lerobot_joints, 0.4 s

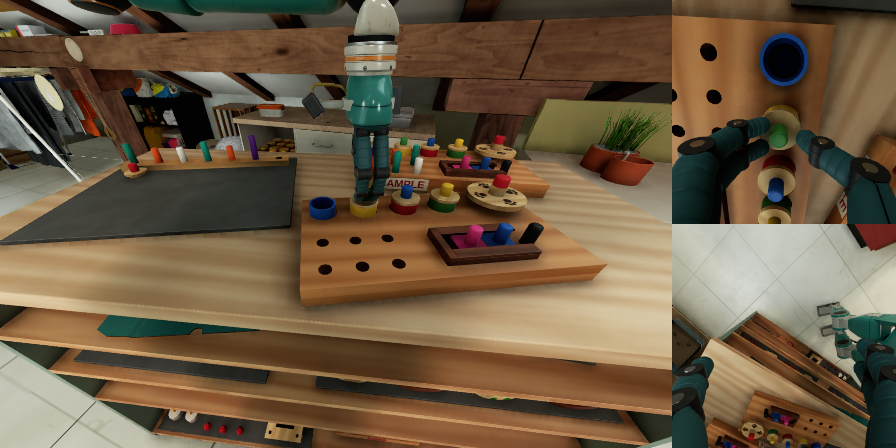R joints 94 89 -50 117 115 -106 -112, 360 -294 335, 0 0 -100, -98 21 0, 126, tips 0 -75 146, 12 74 147, -12 74 147. L joints 62 70 -53 111 -99 86 105, 429 268 75, 1 -3 -100, 62 79 -2, 23, tips 0 20 145, 12 -20 147, -12 -21 147. Torso joints 472. Base. Head 46 36. Camera 169 63 238, 56 58 -59, 72 -70 0
{"right_j1.pos": 93.7, "right_j2.pos": 88.9, "right_j3.pos": -50.3, "right_j4.pos": 117.0, "right_j5.pos": 115.4, "right_j6.pos": -106.3, "right_j7.pos": -112.1, "right_grip.pos": 100, "right_thumb_x.pos": 0.0, "right_thumb_y.pos": -74.9, "right_thumb_z.pos": 145.6, "right_index_x.pos": 11.5, "right_index_y.pos": 73.6, "right_index_z.pos": 146.7, "right_middle_x.pos": -11.5, "right_middle_y.pos": 73.6, "right_middle_z.pos": 146.7, "left_j1.pos": 61.7, "left_j2.pos": 69.6, "left_j3.pos": -53.4, "left_j4.pos": 111.3, "left_j5.pos": -99.1, "left_j6.pos": 86.5, "left_j7.pos": 105.4, "left_grip.pos": 19, "left_thumb_x.pos": 0.0, "left_thumb_y.pos": 19.8, "left_thumb_z.pos": 145.5, "left_index_x.pos": 11.5, "left_index_y.pos": -20.5, "left_index_z.pos": 146.5, "left_middle_x.pos": -11.5, "left_middle_y.pos": -20.9, "left_middle_z.pos": 146.7, "t1.pos": 471.6, "forward.pos": 0.0, "left.pos": 0.0, "turn_left.pos": 0.0, "pan.pos": 45.8, "tilt.pos": 35.9}

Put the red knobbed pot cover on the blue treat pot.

{"right_j1.pos": 93.8, "right_j2.pos": 88.9, "right_j3.pos": -50.3, "right_j4.pos": 117.1, "right_j5.pos": 115.4, "right_j6.pos": -106.3, "right_j7.pos": -112.0, "right_grip.pos": 100, "right_thumb_x.pos": 0.0, "right_thumb_y.pos": -74.9, "right_thumb_z.pos": 145.6, "right_index_x.pos": 11.5, "right_index_y.pos": 73.6, "right_index_z.pos": 146.8, "right_middle_x.pos": -11.5, "right_middle_y.pos": 73.6, "right_middle_z.pos": 146.8, "left_j1.pos": 62.3, "left_j2.pos": 72.3, "left_j3.pos": -51.7, "left_j4.pos": 112.9, "left_j5.pos": -96.5, "left_j6.pos": 87.7, "left_j7.pos": 105.0, "left_grip.pos": 18, "left_thumb_x.pos": 0.0, "left_thumb_y.pos": 20.0, "left_thumb_z.pos": 145.5, "left_index_x.pos": 11.5, "left_index_y.pos": -19.5, "left_index_z.pos": 146.5, "left_middle_x.pos": -11.5, "left_middle_y.pos": -18.9, "left_middle_z.pos": 146.7, "t1.pos": 471.6, "forward.pos": -0.1, "left.pos": 0.0, "turn_left.pos": 0.0, "pan.pos": 45.7, "tilt.pos": 35.9}
